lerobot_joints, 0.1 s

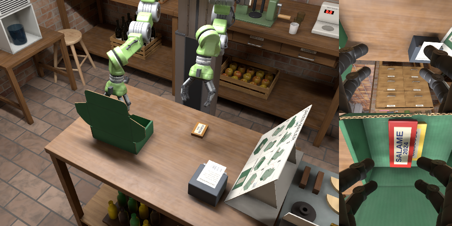R joints -19 15 53 36 32 -112 -40, 630 -35 136, 22 -1 -97, -8 100 -3, 57, tips 18 -36 147, 18 37 147, -18 37 147, -18 -36 147. L joints 15 -29 81 78 50 -132 -49, 506 306 254, 42 8 -90, -12 99 4, 75, tips 19 46 147, 18 -45 147, -18 -45 147, -18 45 147. Torso joints 768. Base. Camera 1394 730 1071, -63 -39 -67, -53 85 -1
{"right_j1.pos": -18.5, "right_j2.pos": 15.0, "right_j3.pos": 52.9, "right_j4.pos": 36.1, "right_j5.pos": 31.8, "right_j6.pos": -112.2, "right_j7.pos": -40.2, "right_grip.pos": 45, "right_thumb_x.pos": 18.4, "right_thumb_y.pos": -36.0, "right_thumb_z.pos": 146.6, "right_index_x.pos": 18.4, "right_index_y.pos": 36.9, "right_index_z.pos": 146.8, "right_middle_x.pos": -18.4, "right_middle_y.pos": 36.6, "right_middle_z.pos": 146.9, "right_ring_x.pos": -18.4, "right_ring_y.pos": -35.9, "right_ring_z.pos": 146.6, "left_j1.pos": 15.1, "left_j2.pos": -29.0, "left_j3.pos": 81.2, "left_j4.pos": 78.0, "left_j5.pos": 50.2, "left_j6.pos": -132.4, "left_j7.pos": -49.4, "left_grip.pos": 59, "left_thumb_x.pos": 18.6, "left_thumb_y.pos": 45.6, "left_thumb_z.pos": 146.8, "left_index_x.pos": 18.4, "left_index_y.pos": -45.2, "left_index_z.pos": 146.6, "left_middle_x.pos": -18.4, "left_middle_y.pos": -45.2, "left_middle_z.pos": 146.6, "left_ring_x.pos": -18.4, "left_ring_y.pos": 45.3, "left_ring_z.pos": 146.6, "t1.pos": 768.3, "forward.pos": 0.0, "left.pos": 0.0, "turn_left.pos": 0.0}

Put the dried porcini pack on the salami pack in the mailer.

{"right_j1.pos": -15.8, "right_j2.pos": 5.5, "right_j3.pos": 61.8, "right_j4.pos": 44.4, "right_j5.pos": 30.9, "right_j6.pos": -115.4, "right_j7.pos": -41.3, "right_grip.pos": 57, "right_thumb_x.pos": 18.4, "right_thumb_y.pos": -43.7, "right_thumb_z.pos": 146.7, "right_index_x.pos": 18.4, "right_index_y.pos": 43.9, "right_index_z.pos": 146.8, "right_middle_x.pos": -18.4, "right_middle_y.pos": 43.6, "right_middle_z.pos": 146.9, "right_ring_x.pos": -18.4, "right_ring_y.pos": -43.8, "right_ring_z.pos": 146.6, "left_j1.pos": 15.4, "left_j2.pos": -32.5, "left_j3.pos": 83.3, "left_j4.pos": 72.1, "left_j5.pos": 53.1, "left_j6.pos": -137.3, "left_j7.pos": -44.5, "left_grip.pos": 60, "left_thumb_x.pos": 18.6, "left_thumb_y.pos": 45.9, "left_thumb_z.pos": 146.9, "left_index_x.pos": 18.4, "left_index_y.pos": -45.6, "left_index_z.pos": 146.6, "left_middle_x.pos": -18.4, "left_middle_y.pos": -45.5, "left_middle_z.pos": 146.6, "left_ring_x.pos": -18.4, "left_ring_y.pos": 45.7, "left_ring_z.pos": 146.6, "t1.pos": 768.3, "forward.pos": 0.1, "left.pos": 0.0, "turn_left.pos": 0.0}
